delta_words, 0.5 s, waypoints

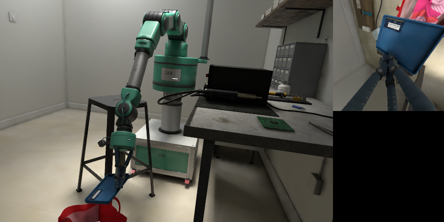R -145 491 749, 2 82 -57, -56 49 67, 4. Camera 938, 2 24 97, 100 -8 0

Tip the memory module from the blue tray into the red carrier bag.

R down 4 tipaway 0 close 4
